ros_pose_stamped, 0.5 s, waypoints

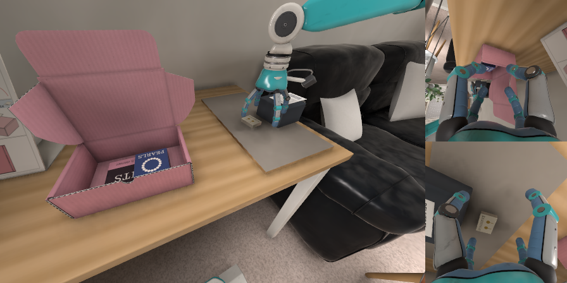R 444 -365 825, -2 -1 -100, 31 95 -2, 118, tips 0 -64 124, 68 0 123, 0 67 123, -68 0 123. L 387 261 906, 25 -60 -76, 46 76 -45, 50, tips 0 32 123, 31 0 123, 0 -32 123, -32 0 123. Base. Head -26 39. Camera 151 -36 1037, 69 -34 -63, -44 -90 0
right_pose: {position: {x: 0.4440, y: -0.3648, z: 0.8255}, orientation: {x: -0.158, y: -0.987, z: 0.007, w: 0.007}}
right_gripper: {position: 0.1178}
right_thumb: {thumb_x: 0.0000, thumb_y: -0.0637, thumb_z: 0.1236}
right_index: {index_x: 0.0680, index_y: 0.0000, index_z: 0.1232}
right_middle: {middle_x: 0.0000, middle_y: 0.0675, middle_z: 0.1234}
right_ring: {ring_x: -0.0676, ring_y: 0.0000, ring_z: 0.1233}
left_pose: {position: {x: 0.3873, y: 0.2609, z: 0.9063}, orientation: {x: 0.190, y: 0.918, z: -0.287, w: 0.195}}
left_gripper: {position: 0.0501}
left_thumb: {thumb_x: 0.0000, thumb_y: 0.0319, thumb_z: 0.1233}
left_index: {index_x: 0.0315, index_y: 0.0000, index_z: 0.1232}
left_middle: {middle_x: 0.0000, middle_y: -0.0317, middle_z: 0.1232}
left_ring: {ring_x: -0.0318, ring_y: 0.0000, ring_z: 0.1232}
base: {forward: 0.0000, left: 0.0000, turn_left: 0.000}
head: {pan: -0.458, tilt: 0.687}

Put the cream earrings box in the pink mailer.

right_pose: {position: {x: 0.4423, y: -0.3908, z: 0.8155}, orientation: {x: 0.050, y: -0.999, z: 0.004, w: -0.001}}
right_gripper: {position: 0.1261}
right_thumb: {thumb_x: 0.0000, thumb_y: -0.0728, thumb_z: 0.1216}
right_index: {index_x: 0.0681, index_y: 0.0000, index_z: 0.1232}
right_middle: {middle_x: 0.0000, middle_y: 0.0672, middle_z: 0.1233}
right_ring: {ring_x: -0.0679, ring_y: 0.0000, ring_z: 0.1232}
left_pose: {position: {x: 0.3887, y: 0.2594, z: 0.9063}, orientation: {x: 0.195, y: 0.918, z: -0.286, w: 0.195}}
left_gripper: {position: 0.0497}
left_index: {index_x: 0.0321, index_y: 0.0000, index_z: 0.1233}
left_middle: {middle_x: 0.0000, middle_y: -0.0313, middle_z: 0.1231}
left_ring: {ring_x: -0.0314, ring_y: 0.0000, ring_z: 0.1232}
base: {forward: -0.0003, left: 0.0000, turn_left: 0.000}
head: {pan: -0.456, tilt: 0.687}
